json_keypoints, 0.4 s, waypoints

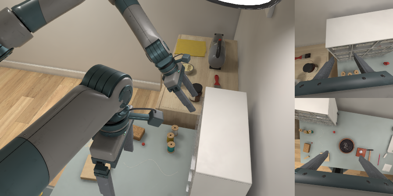R 602 -35 191, 0 0 -100, 0 -100 0, 128. L 743 419 33, 58 0 -82, 0 -100 0, 80. Camera 749 -329 726, -19 71 -68, 97 24 -1
{"right": {"points": [602.1, -34.8, 311.3, 601.8, 38.9, 191.2, 601.8, -109.1, 191.4]}, "left": {"points": [673.5, 418.6, 131.1, 743.2, 368.7, 33.3, 742.7, 469.0, 33.2]}}

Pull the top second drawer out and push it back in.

{"right": {"points": [601.5, -35.2, 311.6, 601.3, 38.6, 191.5, 601.4, -109.4, 191.7]}, "left": {"points": [665.2, 346.3, 130.7, 734.8, 296.5, 32.8, 734.2, 396.8, 32.7]}}
